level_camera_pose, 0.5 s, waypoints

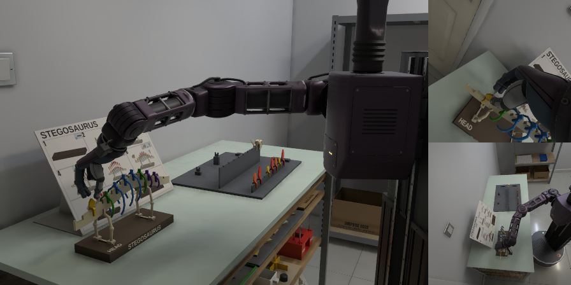R -279 319 884, -2 100 3, -92 -3 40, 15, tips 12 25 105, 20 53 106, 5 53 106, -8 34 55, -17 33 50. Base. Camera 474, 0 22 98, 100 0 0
R430580471498600503408497540015t500500500i500500500m500500500r500500500l500500500 B500500500

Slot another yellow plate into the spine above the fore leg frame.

R435575517499600502409498541016t500501500r500500499
